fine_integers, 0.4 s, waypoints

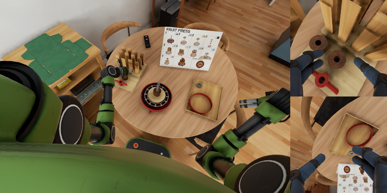R 492 -439 1000, 30 12 -95, -38 93 0, 55, tips 0 -36 145, 12 36 147, -12 35 147. L 599 341 831, 53 25 -81, 43 -90 0, 62, tips 0 40 146, 12 -39 147, -12 -39 146. Base. Camera 92 18 1619, 41 12 -91, 29 -96 0
49176,-43915,99990,-5408,27644,918,5471,0,-3620,14509,1152,3585,14690,-1152,3536,14679,59863,34127,83121,-27971,-6313,-9126,6231,0,4031,14574,1151,-3914,14653,-1152,-3906,14628,0,0,0

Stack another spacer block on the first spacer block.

49148,-43945,99985,-5405,27642,926,5487,0,-3689,14512,1152,3574,14697,-1151,3526,14686,60398,34545,76606,-27924,-6251,-9026,6221,0,4025,14579,1151,-3986,14654,-1151,-3879,14631,-21,-8,3
